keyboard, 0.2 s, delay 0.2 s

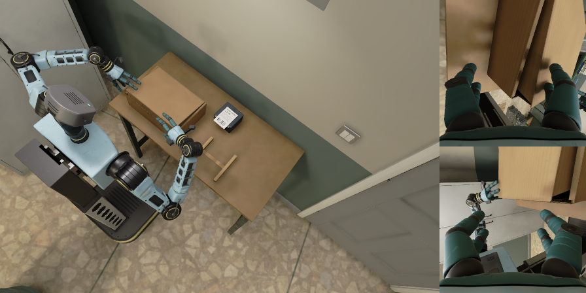R -127 1271 621, -59 42 69, 27 91 -32, 88, tips 18 -53 132, 19 51 131, -19 53 132, -19 -52 131. L -336 1364 883, 59 77 -23, 72 -64 -27, 112, tips 19 66 131, 19 -66 131, -19 -66 131, -19 66 131. Base. Camera 1486, 9 92 38, 99 -10 0

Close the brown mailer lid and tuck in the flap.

R> d11 r5 s11 x36 thumb 0 8 0 index 0 -7 0 middle 0 -6 0 ring 0 8 0 L> a1 f11 s1
